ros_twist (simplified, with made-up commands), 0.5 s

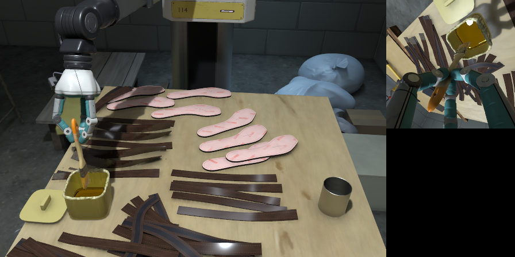R 870 -191 213, 44 0 -90, -46 86 -22, 7, tips 0 -12 146, 8 5 145, -11 6 146. Camera 1518 137 704, -82 -9 -57, -10 99 0

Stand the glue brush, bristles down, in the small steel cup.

twist: {linear: {x: -0.001, y: 0.001, z: 0.031}, angular: {x: 0.00, y: 0.00, z: 0.00}}
gripper: {position: 0.000}
thumb: {thumb_x: 0.000, thumb_y: -0.003, thumb_z: 0.002}
index: {index_x: 0.001, index_y: 0.001, index_z: -0.002}
middle: {middle_x: 0.000, middle_y: 0.003, middle_z: 0.000}
